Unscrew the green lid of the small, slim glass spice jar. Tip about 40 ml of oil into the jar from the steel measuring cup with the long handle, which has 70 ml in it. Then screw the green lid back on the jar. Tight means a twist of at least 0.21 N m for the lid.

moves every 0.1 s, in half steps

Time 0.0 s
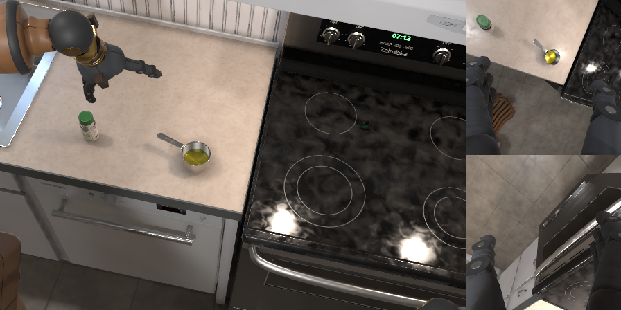C558 R600781311500600500444500583126t500425645i523574647m500574647r477574647e533752266 L456730437524591533595472509126t500576645i523426647m500426647r477426647e359680396

Rt500501500i500499500m500499500r500499500 Lt500499500i500501500m500501500r500501500
R498500502500506500500t500509500i500491500m500491500r500491500 L502502498t500491500i500509500m500509500r500509500
R500502508502514502500t500512500i500488500m500488500r500488500 L505506495498502498500t500488500i500512500m500512500r500512500
R499504518502528502500t500511499i500489499m500489499r500489499 L514522489493508493500t500489500i500511500m500511500r500511500
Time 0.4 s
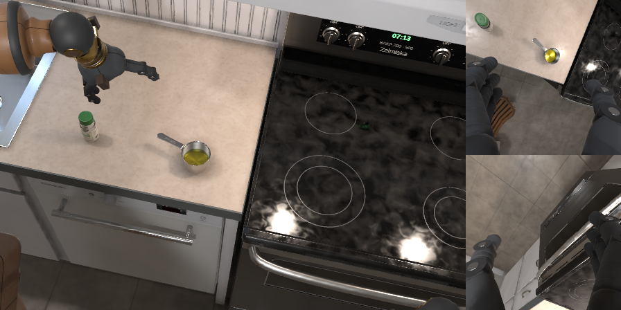C558 R600782312499600501451499587112t500434646i523563647m500563647r477563647e533752266 L457731437525592532595471509112t500566645i523436647m500436647r477436647e359680396

R499506527505542503500t500508499i500490499m500490499r500490499 L529540480487514486500t500491500i500511500m500511500r500511500
R498506531505546503500t500507500i500489500m500489500r500489500 L534550477485516485500t500493500i500511500m500511500r500511500
R497504527503544504500t500506500i500488500m500488500r500488500 L536552477485516485500t500494500i500511500m500511500r500511500e503598516
R496502521503540504500t500507500i500488500m500488500r500488500 L538550474484516483500t500494500i500504500m500504500r500504500
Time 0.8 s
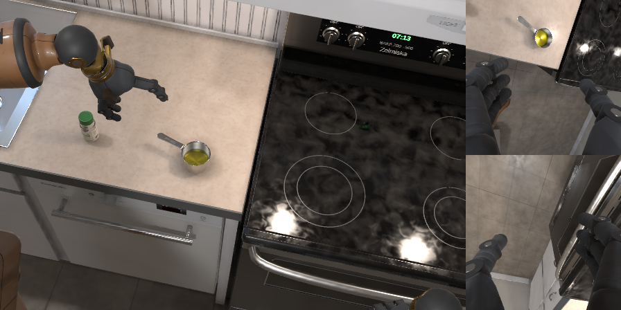C558 R600783318498600504483496598090t500442645i523550647m500550647r477550647e533749269 L465742431539591517592460501092t500558646i523449647m500449647r477449647e359698400

R495504517503538504500t500507500i500488500m500488500r500488500 L539548470484516483500t500493499i500504500m500504500r500504500
R494502520503542506500t500508499i500495500m500495500r500495500 L544550465486516480500t500492499
R490498522503550507500t500509499i500495500m500495500r500495500 L550552462487518476500t500497500i500505500m500505500r500505500
R485498525503558507500t500510500 L548566476490520471500i500501500m500501500r500501500
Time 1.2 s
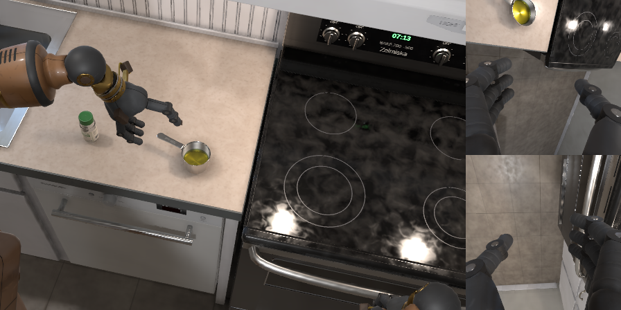C558 R598783323495600507518494598073t500450645i523541647m500541647r477541647e533747271 L475754424554584502584446494082t500552645i523452647m500452647r477452647e361713401

R481498528502564510500t500499500i500499500m500499500r500499500 L545586502498520468500t500497500i500502500m500502500r500502500
R481496530502568512500t500507500i500494500m500494500r500494500 L534598530508516468500t500483500i500508500m500508500r500508500
R481494530502568512500t500502500i500499500m500499500r500499500 L514600554519510470500t500496500i500502500m500502500r500502500
R481496528500564512500t500505500 L494596562527504470500t500501500i500498500m500498500r500498500
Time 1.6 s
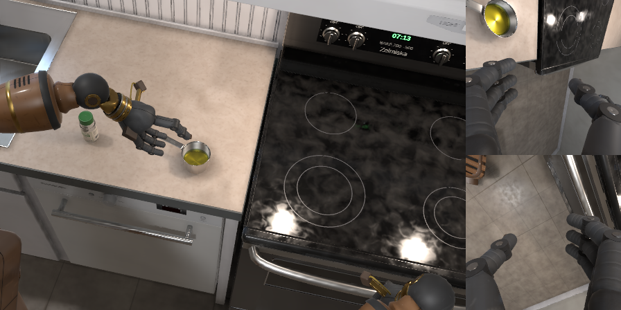C558 R594783330491599512564496577066t500455645i523538647m500538647r477538647e532746273 L482775431572569501568429481070t500545646i523456647m500456647r477456647e361731397

R484498523500558512500t500503500i500499500m500499500r500499500 L476590557533500471500
R481496520500554510500t500514498i500493499m500493499r500493499 L461584552536498473500
R481494520498558513500t500502500i500499500m500499500r500499500 L453574544538494476500
R483496526499562515500i500503500m500503500r500503500 L452566534541488482500
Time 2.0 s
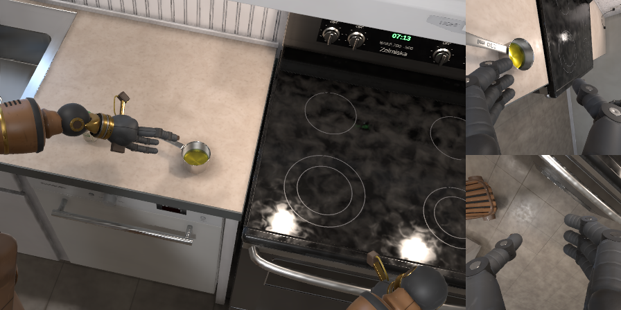C558 R590782335488598515590505543056t500462645i523536646m500536646r477536646e531745275 L473792442584551520555425462078t500549646i523453647m500453647r477453647e355735391

R485498529499566515500t500497501 L456552525540486488500
R485498527497568517500t500498500 L460538514537486491500
R485496525497566517500 L452528505538484497500
R483494528497566517500 L439526500539482501500
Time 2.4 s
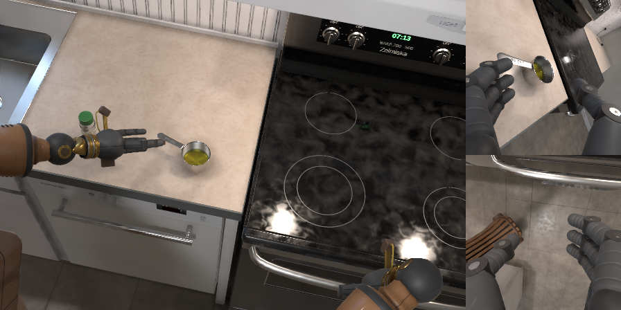C558 R586782342485597520598517494063t500459645i523539646m500539646r477539646e530744277 L463800445583538542556436448078t500549646i523453647m500453647r477453647e349737386

R479496528496566519500 L428524498538478507500
R477496529496566519500 L420520495538474509500e476478490
R479498530496566519500 L407516493540468517500
R483498530494566522500 L397514491541460525500
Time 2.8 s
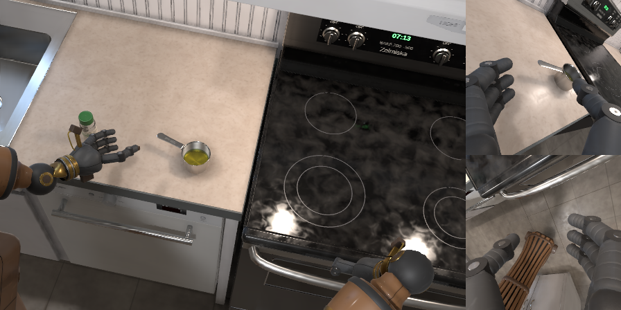C558 R582781349482595525580529447063t500459645i523539646m500539646r477539646e529744279 L444804445567529568573459445078t500549646i523453647m500453647r477453647e344732384

R483496528494564522500 L389514497537456532500
R481496526494564522500 L389512505531456535500
R481496528494564523500 L401510513525462534500
R481496528492564524500 L416508518518470531500
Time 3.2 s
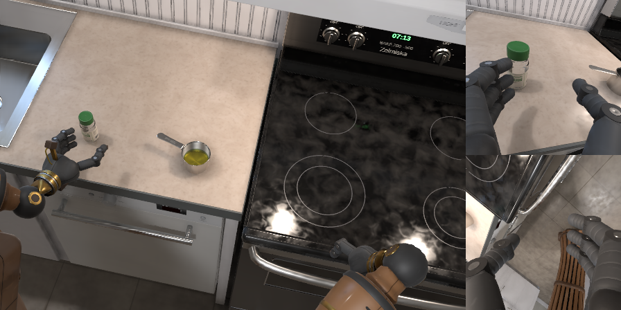C558 R578781354479593530539536416063t500459645i523539646m500539646r477539646e528742281 L421807447537525589593490464079t500549646i523453647m500453647r477453647e340733379

R483496526494558522500 L442504517510478522500
R486498523494550520500 L465502511507486513500
R489500518495536515500 L485502505
R494498511498522509500 L494500501
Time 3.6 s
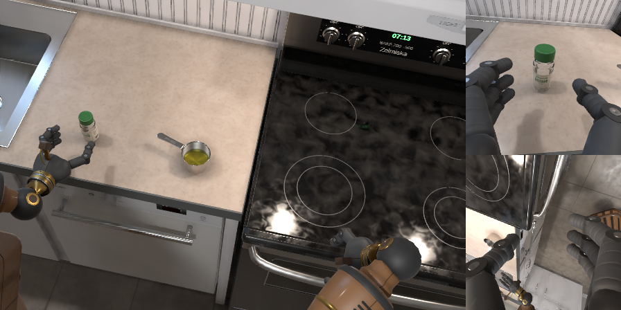C558 R575780359477592533505535406063t500459645i523539646m500539646r477539646e526742282 L414808449527524593596500472079t500549646i523453647m500453647r477453647e339734377

R497498505499510504500
R498498500
L502498500
hold
R502500498 L502500502t500497500i500503500m500503500r500503500
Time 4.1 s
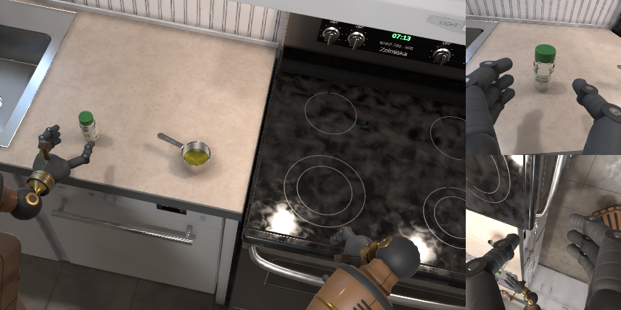C558 R575780360477591533502535406063t500459645i523539646m500539646r477539646e526741283 L414808449527524593596500472079t500549646i523453647m500453647r477453647e339734377

L503504507t500488500i500511500m500511500r500511500
L505510513t500493500i500506500m500506500r500506500
L509522525t500493499i500502500m500502500r500502500
R498498498 L509530535t500500499i500502500m500502500r500502500
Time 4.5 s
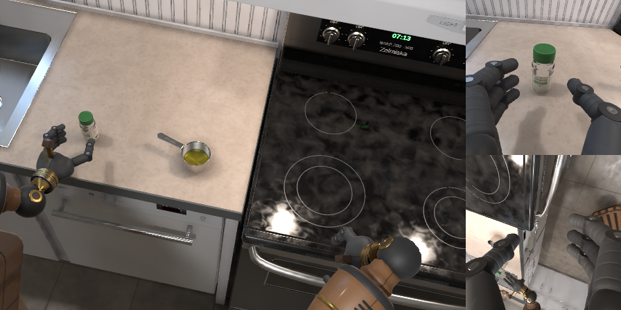C558 R575781360477591533502535406063t500459645i523539646m500539646r477539646e526741283 L415810452527524593596500472064t500541645i523459647m500459647r477459647e339741373

L510534543t500496500i500505500m500505500r500505500
R498498500 L515536546500500500500
R502500500 L519532543t500489498i500505499m500505499r500505499
R504502499 L517522535t500498500i500502500m500502500r500502500
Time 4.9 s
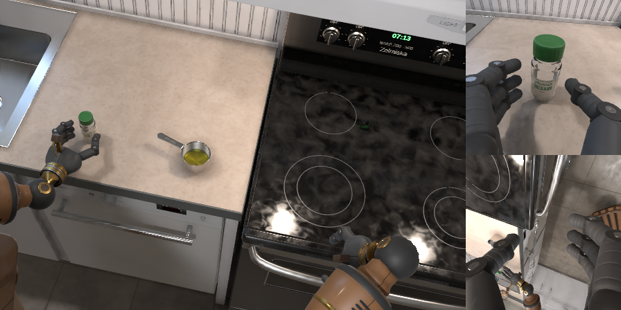C558 R575780360477591533502535406063t500459645i523539646m500539646r477539646e526742283 L418818462527524593596500472055t500537645i523464647m500464647r477464647e344756367

L510512522
L502504512
hold
hold
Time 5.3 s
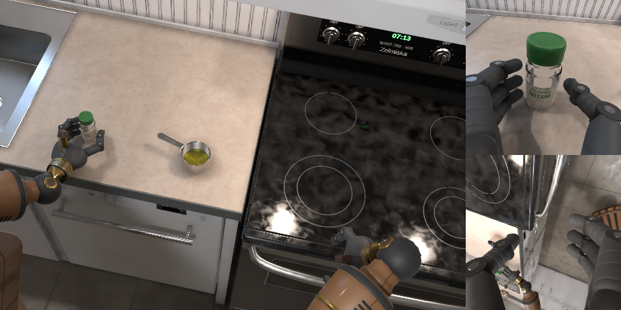C558 R575780360477591533502535406063t500459645i523539646m500539646r477539646e526742283 L420820466527524593596500472054t500537645i523465647m500465647r477465647e347759367

hold
R498498500 L496500499
hold
L496500501t500496500i500504500m500504500r500504500
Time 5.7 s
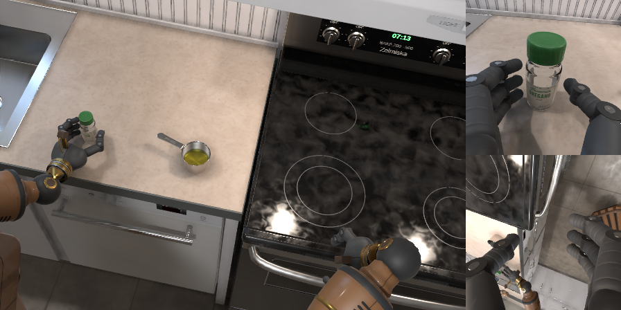C558 R575780359477591533502535406063t500459645i523539646m500539646r477539646e526741283 L420820465527524593596500472054t500537645i523465647m500465647r477465647e347759367

R498500502 L497500505t500495500i500505500m500505500r500505500
L495502507t500495500i500505500m500505500r500505500
Lt500495500i500506500m500505500r500505500
Lt500495500i500506500m500506500r500506500
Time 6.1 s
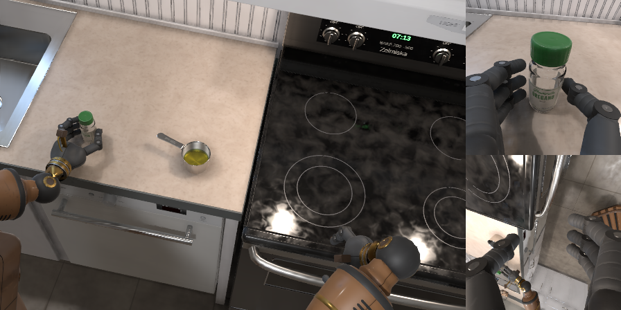C558 R575780360477591533502535406063t500459645i523539646m500539646r477539646e526741283 L419820467527524593596500472044t500532645i523470647m500470647r477470647e347759367

R502498498 L502498500t500500499i500506500m500506500r500506500
Lt500501500i500506500m500506500r500506500
Li500506500m500500499r500501500
Li500506500
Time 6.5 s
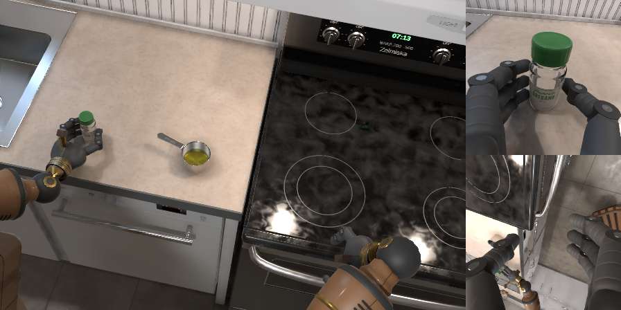C558 R575780360477591533502535406063t500459645i523539646m500539646r477539646e526741283 L419820467527524593596500472040t500533645i523477647m500475647r477475647e347759367

Lt500494499i500502499m500504499r500504499
R500500498 Lt500481495i500508497m500511498r500510497
L500500500t500470489i500514495m500517496r500516495
Lt500468487i500517494m500517495r500517494
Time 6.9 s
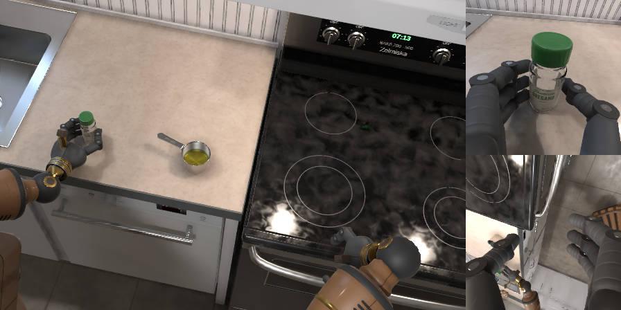C558 R575780360477591533502535406063t500459645i523539646m500539646r477539646e526742283 L419820467527524593596500472036t500530645i523478647m500476646r477477646e347759367

L500498500t500468487i500517494m500518494r500518494
L500496500t500469488i500518494
L500486500
L498474498500498500500
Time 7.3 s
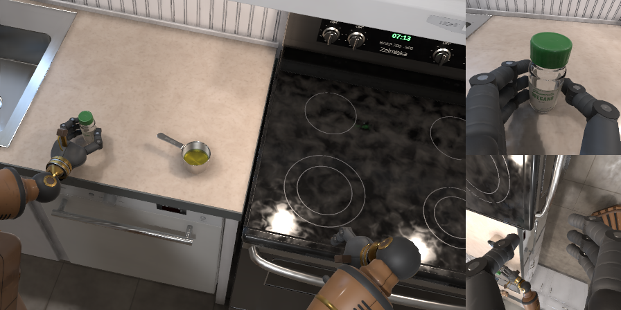C558 R575780360477591533502535406063t500459645i523539646m500539646r477539646e526742283 L419819467527524593596500472035t500530644i523478647m500476646r477477646e347758368

L491466496500490500500
L485464495500480500500
L478468492500468500500
L469478490500456498500
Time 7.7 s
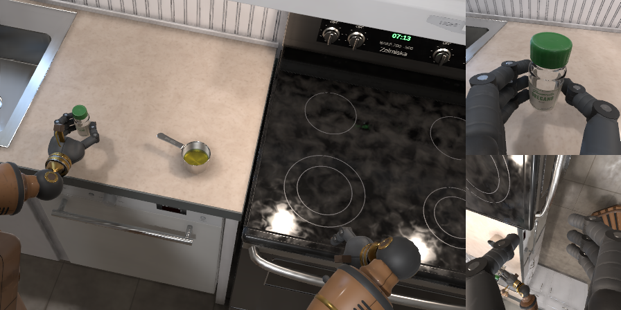C558 R575780359477591533502535406063t500459645i523539646m500539646r477539646e526741283 L416812466513524596599500486035t500530644i523478647m500476646r477477646e346754371

L465488488497448496500
L465492486497446496500
R498498498 L465494486501446494500
L471496489502444489500
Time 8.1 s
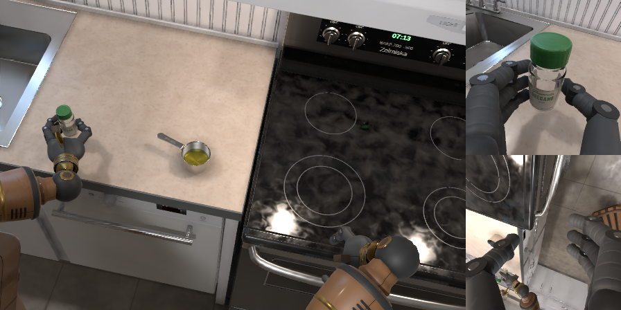C558 R575780360477591533502535406063t500459645i523539646m500539646r477539646e526742283 L407810463477526594597496525035t500530644i523478647m500476646r477477646e352764367

L484500493502444487500
R504500499 L497502494502446489500
L507502497500446490500
L518502497498444490500
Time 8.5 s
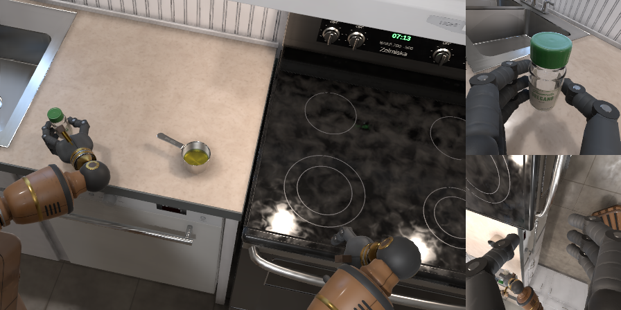C558 R575780360477591533502535406063t500459645i523539646m500539646r477539646e526741283 L405811462443529577578488562035t500530644i523478647m500476646r477477646e370776366

L528500499497444493500
L538498499495446493500
L549498503494448491500
L556498506492448489500
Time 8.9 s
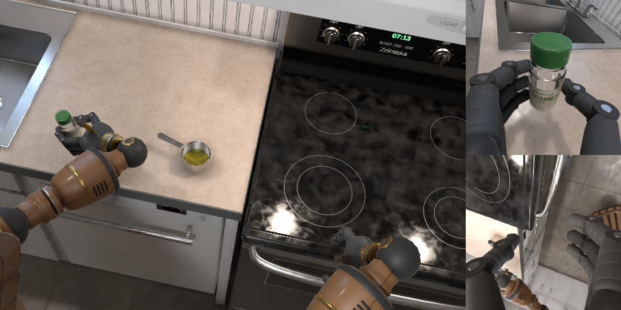C558 R575780360477591533502535406063t500459645i523539646m500539646r477539646e526742283 L412811461419536547546487588035t500530644i523478647m500476646r477477646e399779373

L556496506493452487500
L553496502495456485500
L549498499497458482500
L546498495500458480500
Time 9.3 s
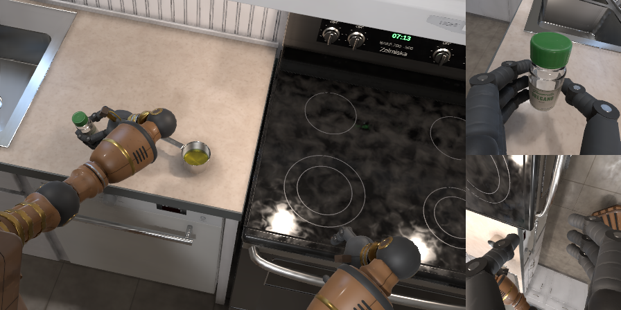C558 R575780360477591533502535406063t500459645i523539646m500539646r477539646e526742283 L424811461413546515511488599035t500530644i523478647m500476646r477477646e425767384

L543496492506456477500
L540498488509456474500
L538498485511456473500
L534498485513454473500
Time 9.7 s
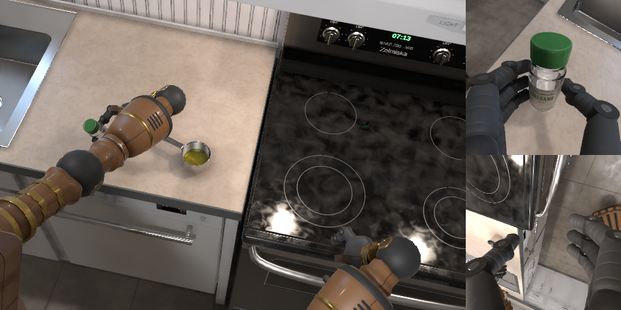C558 R575780360477591533502535406063t500459645i523539646m500539646r477539646e526742283 L433811458421561491476484596035t500530644i523478647m500476646r477477646e438749392

L532498488517454474500
L532498488517454474500
L530500488515452475500
L531500490512452477500
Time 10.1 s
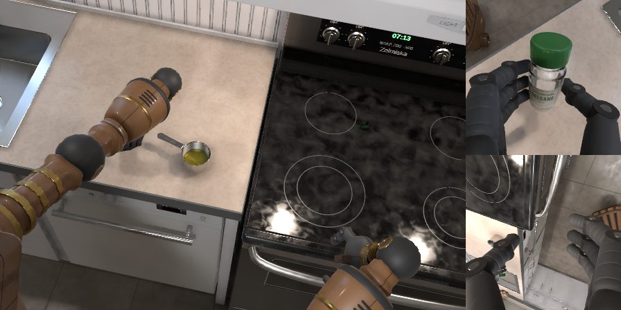C558 R575780360477591533502535406063t500459645i523539646m500539646r477539646e526742283 L441812454441577474441481578035t500530644i523478647m500476646r477477646e438743396

L533500490510452478500
L536500487506450478500
L533502483502448481500
L537498481499448482500e483494507
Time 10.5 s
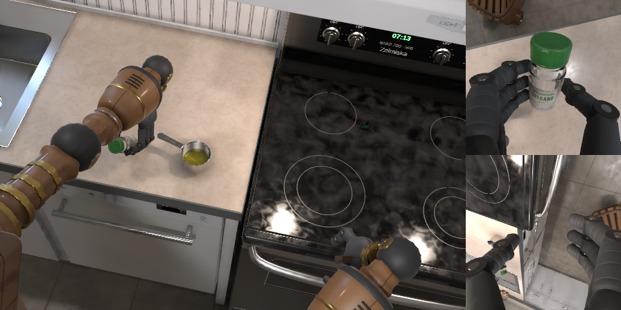C558 R575780359477591533502535406063t500459645i523539646m500539646r477539646e526741282 L450812451466585461414488549035t500530644i523478647m500476646r477477646e436737399

L536502477495448485500e474516503
L534502477491448485500e478506504
L538498474487448486500e483504507
R500500498 L541496470484450489500e487508505
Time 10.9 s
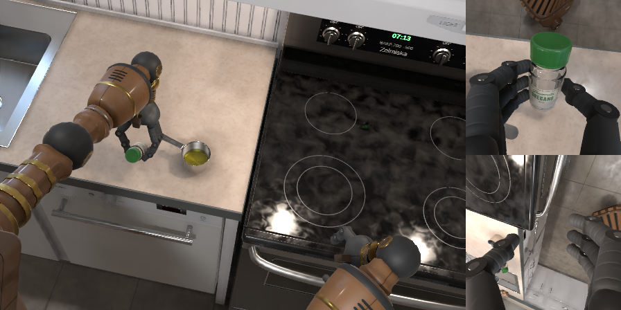C558 R575780360477591533502535406063t500459645i523539646m500539646r477539646e526741283 L459813446493585447401500512035t500530644i523478647m500476646r477477646e432739400

L545494467480450492500m500519494e484516499
L552490464476450490500e480528494
L560488460474454491500e475546486
L568486450474458493500e471564477
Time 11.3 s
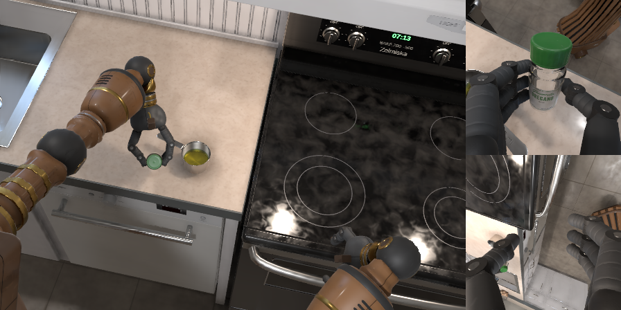C558 R575780360477591533502535406063t500459645i523539646m500539646r477539646e526741283 L471810438520574436403505475035t500530644i523478647m500476646r477477646e427745399

L578484438474464493500
L584484427476468490500
L589488424480472492500
L595492423484476491500
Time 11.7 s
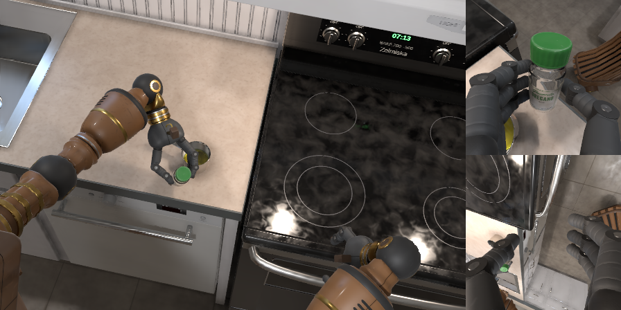C558 R575780360477591533502535406063t500459645i523539646m500539646r477539646e526741283 L489807424540562432413503451035t500530644i523478647m500476646r477477646e422760391

L600494426490476492500
L600496428497476493500
L601496430498476492500
L602494427500478492500
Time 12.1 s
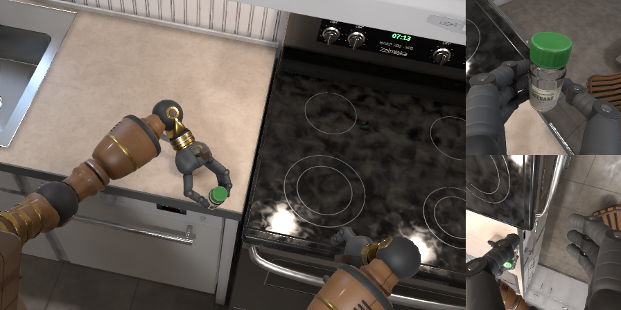C558 R575780360477591533502535406063t500459645i523539646m500539646r477539646e526741283 L509806411553557437421504438035t500530644i523478647m500476646r477477646e423770381

L602492427505478493500
L600494428507478495500
L600492428507480497500
L600492428507480497500
